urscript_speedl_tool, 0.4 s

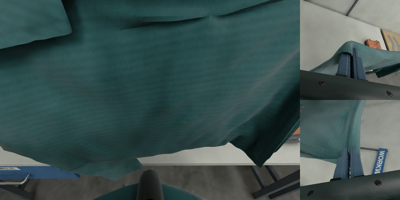R 276 -64 177, -78 50 38, -49 -86 14, 4. L -254 -42 165, 42 48 77, 90 -35 -28, 3. Base. Head 0 42. Camera 1387, 0 67 74, 100 0 0

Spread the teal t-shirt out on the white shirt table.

speedl(in_tool([0.008, -0.069, 0.039, 0.00, 0.00, 0.00]), a=5) # right
rq_move(246) # right
speedl(in_tool([-0.063, -0.029, 0.037, 0.00, 0.00, 0.00]), a=5) # left
rq_move(243) # left
set_base([0.000, 0.000, 0.000])
set_head([0.00, 0.00])
